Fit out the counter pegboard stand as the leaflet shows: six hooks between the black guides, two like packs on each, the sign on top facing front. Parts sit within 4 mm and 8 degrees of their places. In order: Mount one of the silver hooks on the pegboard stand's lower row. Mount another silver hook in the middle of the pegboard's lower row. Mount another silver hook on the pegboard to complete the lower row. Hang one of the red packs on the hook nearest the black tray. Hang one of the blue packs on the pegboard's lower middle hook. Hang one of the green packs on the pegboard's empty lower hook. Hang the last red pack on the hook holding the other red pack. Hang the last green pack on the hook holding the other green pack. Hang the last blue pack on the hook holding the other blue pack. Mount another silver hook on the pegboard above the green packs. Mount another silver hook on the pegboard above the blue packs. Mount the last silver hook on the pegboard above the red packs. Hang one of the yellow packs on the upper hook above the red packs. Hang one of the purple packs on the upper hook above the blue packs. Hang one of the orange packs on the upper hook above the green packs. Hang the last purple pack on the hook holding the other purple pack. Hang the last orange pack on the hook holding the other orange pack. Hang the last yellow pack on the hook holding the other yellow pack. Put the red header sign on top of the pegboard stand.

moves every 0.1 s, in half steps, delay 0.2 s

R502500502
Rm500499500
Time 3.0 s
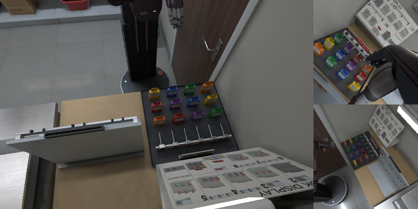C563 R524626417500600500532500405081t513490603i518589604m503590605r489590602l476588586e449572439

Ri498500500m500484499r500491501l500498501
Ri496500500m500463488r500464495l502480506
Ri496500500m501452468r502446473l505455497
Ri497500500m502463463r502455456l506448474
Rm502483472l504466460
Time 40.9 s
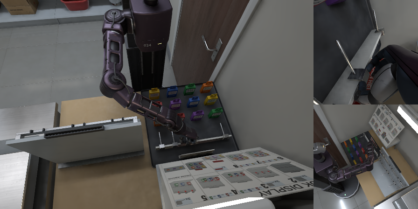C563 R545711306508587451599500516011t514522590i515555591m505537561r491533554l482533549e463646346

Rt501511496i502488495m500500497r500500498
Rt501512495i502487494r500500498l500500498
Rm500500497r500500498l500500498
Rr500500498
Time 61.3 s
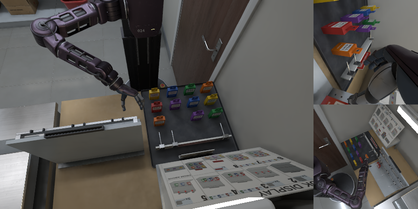C563 R485682340510573433599501517063t513502605i518577606m503577605r490577602l477577591e401630388

R613502542
R613502542e593516448
R615502542
R613502540
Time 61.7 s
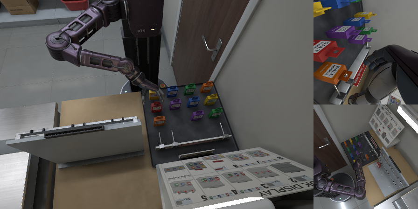C563 R504682347510574433599501516063t513502605i518577606m503577605r490577602l477577591e413634379

R613502542
R613500542
R614502544500500498500e619508485
R611504542
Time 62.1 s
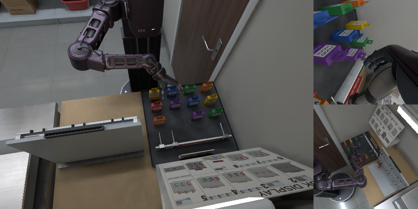C563 R529683355510574434599501516063t513502605i518577606m503577605r490577602l477577591e441638370

R603516540
R590528535
R558540524
R526540512
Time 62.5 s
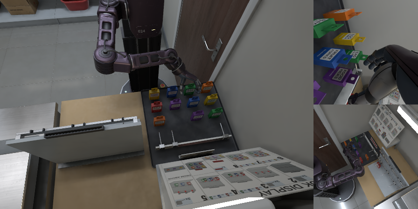C563 R551685363510574434599500516063t513502605i518577606m503577605r490577602l477577591e462641370

R507526503
hold
R500500500502500500500
R500500502
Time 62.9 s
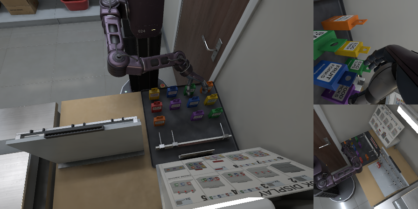C563 R556692365511574433599500516063t513502605i518577606m503577605r490577602l477577591e466646370

R500500502500500500500
hold
R500502502
R500516500
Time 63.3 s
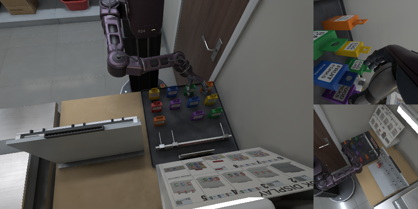C563 R556692365511574434599500516063t513502605i518577606m503577605r490577602l477577591e466646370

R500534498500498500500
R499548496
R501552496
R501548496
